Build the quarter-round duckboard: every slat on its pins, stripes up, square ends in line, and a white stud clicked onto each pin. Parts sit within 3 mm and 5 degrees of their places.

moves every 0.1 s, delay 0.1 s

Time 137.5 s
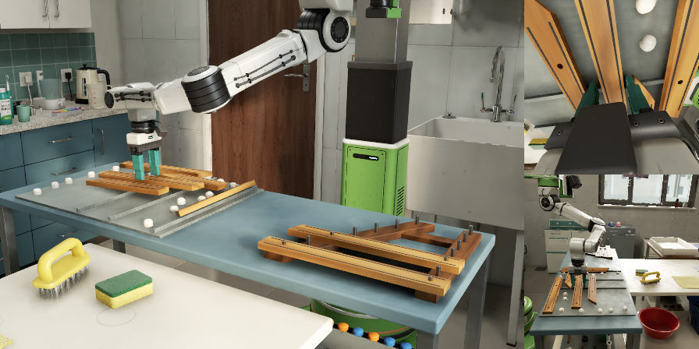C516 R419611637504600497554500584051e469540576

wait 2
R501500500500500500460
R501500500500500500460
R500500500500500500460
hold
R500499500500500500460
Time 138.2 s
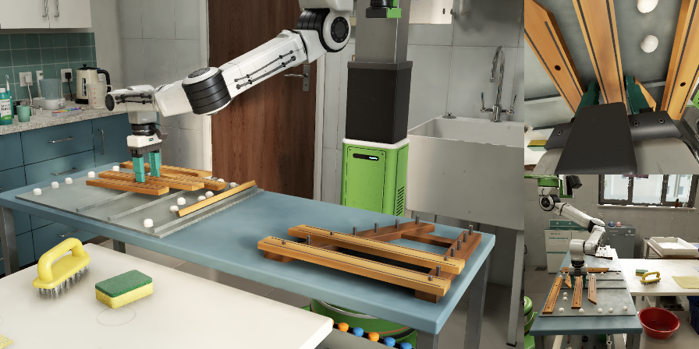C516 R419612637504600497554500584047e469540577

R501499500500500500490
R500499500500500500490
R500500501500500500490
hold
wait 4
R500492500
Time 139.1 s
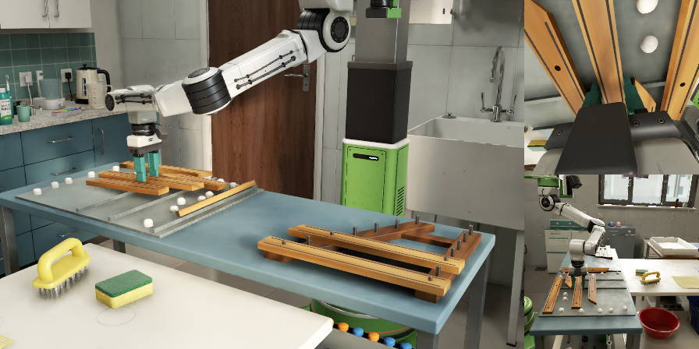C516 R419612638504600497554500584041e469540577

R501484499
R504472495500498500500
R510466489500495500500
R520475479500487500500e516491472
R530490469500478500500e528500465
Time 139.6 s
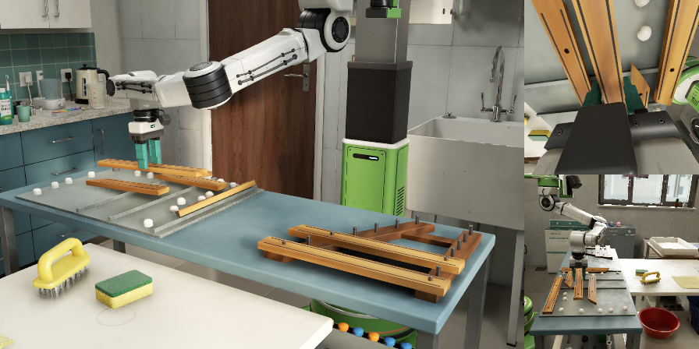C516 R422601634504600497549501587041e470537573

R535498463500473500500e537507462
R538500461500473500500e543510462
R539500460500473500500e546509464
R539499460500473501500e549508467
R539499460500473500500e553508470
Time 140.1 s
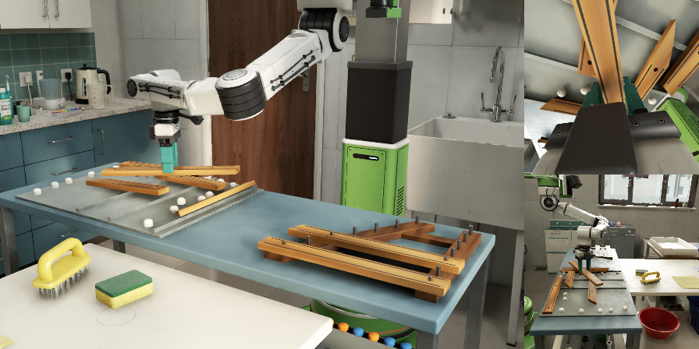C516 R441599614503600499502501600041e490539553

R539500460500473500500e555507474
R538500460499473500500
R538500460499474500500
R538499459500474500500
R539499459500473501500e565501490
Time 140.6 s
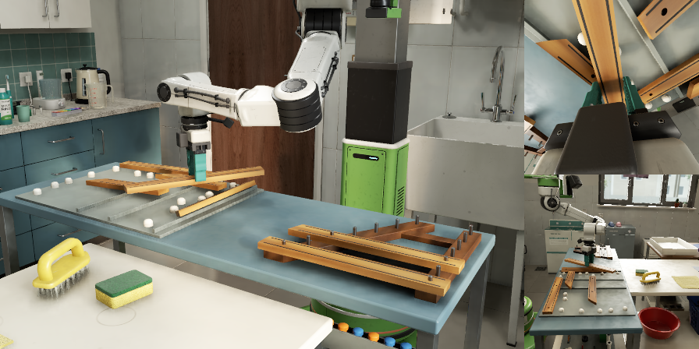C516 R462600593502600500454501589041e520543540

R539499460500473501500e565498494
R538499460500473500500
R538500460500473500500
R538500460499474500500
R539499460499474500500
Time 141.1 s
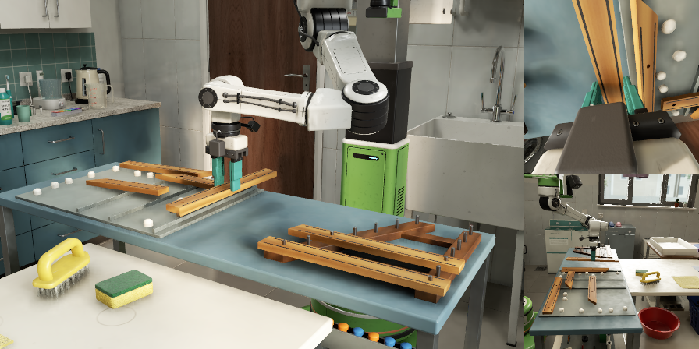C516 R483600572500600500417499555041e556544539

R539499460500473500500e554494515
R538499460500473500500
R538499459500473499500
R538499459500473499500
R539500460500474500500e537495521
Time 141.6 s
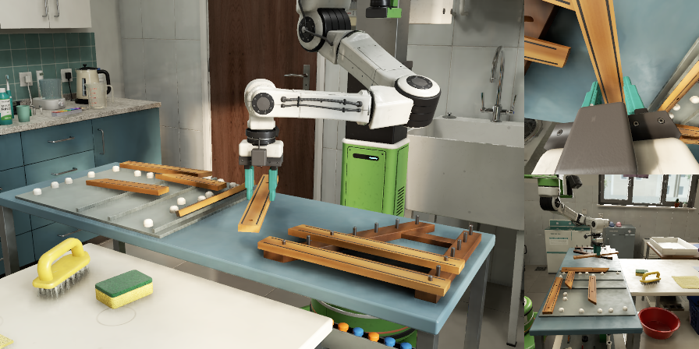C516 R503599550500600500400500509041e584542548

R539500460499474500500
R539499460499473500500
R538499460500473500500
R538499460500473500500e518497515
R538499460499474499500e514496511
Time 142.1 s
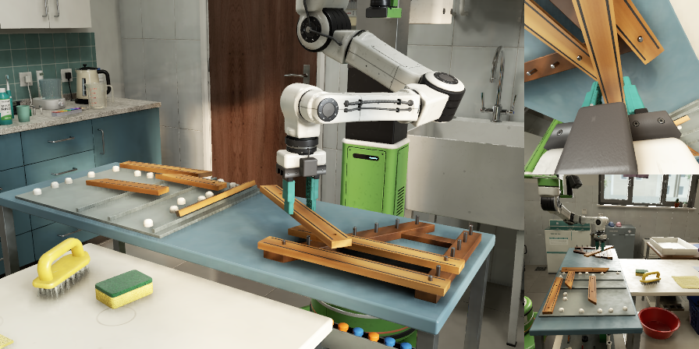C516 R524600529500600500408500460041e600541559

R539500460499474499500e511497509
R538500460500473500500e508498507
R537500461500474500500e506498505
R531503468499479500500e502500502
R523507476499486500500e500502501
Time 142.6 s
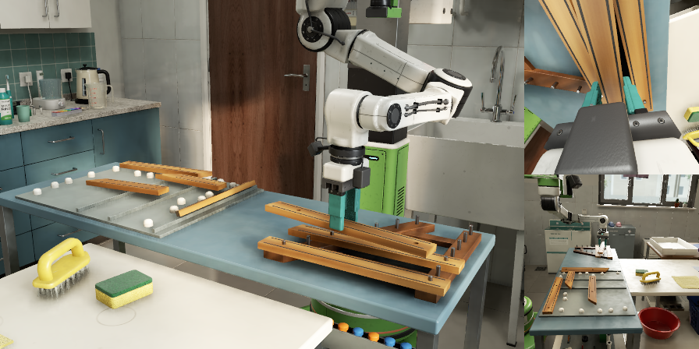C516 R545600508500600501437500422041e606540564

R513510486499493499500
R507509493
R502505497
R501501499
hold
